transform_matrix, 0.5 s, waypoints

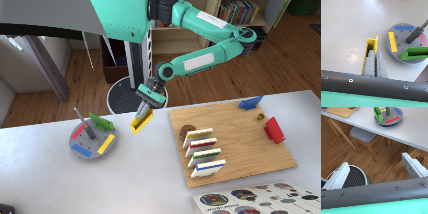R 383 -366 257, 34 79 -51, 91 -41 -4, 110. L 615 264 189, 71 -32 -63, -41 -91 -1, 2. Base. Camera 981 427 790, -58 -12 -80, -25 97 3
right matrix: 0.241 0.910 0.337 0.383 0.452 -0.412 0.791 -0.366 0.859 -0.038 -0.511 0.257; gripper: 0.110
left matrix: 0.570 -0.413 0.711 0.615 -0.265 -0.911 -0.316 0.264 0.778 -0.008 -0.628 0.189; gripper: 0.002
base: 0.000 0.000 0.000

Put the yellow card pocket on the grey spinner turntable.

right matrix: 0.240 0.910 0.337 0.382 0.452 -0.412 0.791 -0.365 0.859 -0.037 -0.510 0.258
left matrix: 0.606 -0.241 0.758 0.695 -0.160 -0.970 -0.181 0.150 0.779 -0.011 -0.626 0.209; gripper: 0.000
